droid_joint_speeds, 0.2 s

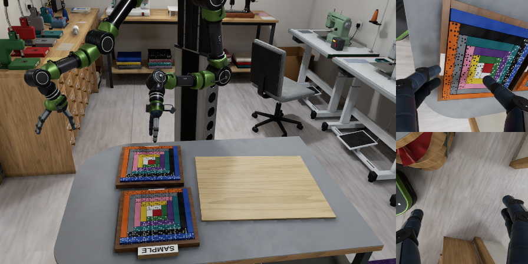R joints -9 46 39 14 -110 22, 685 -99 97, 20 2 -98, 96 -22 19, 126, tips 0 -75 146, 12 74 147, -12 74 147. L joints -13 -19 121 -47 -74 -110, 425 244 100, 23 12 -97, 59 77 24, 69, tips 0 43 145, 12 -42 147, -12 -42 147. Torso joints 732. Base. Camera 1182 1123 828, -65 -55 -52, -66 75 4

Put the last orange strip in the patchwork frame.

[0.00, 0.00, -0.01, 0.00, 0.00, 0.00, 0.00, 0.000, 0.000, 0.000, 0.000, 0.000, 0.000, 0.000, 0.000, 0.000, 0.50, -0.19, 0.43, -0.05, 0.00, 0.06, 0.45, 0.000, 0.000, 0.000, 0.000, 0.000, 0.000, 0.000, 0.000, 0.000, 0.000, 0.000, 0.000, 0.00]
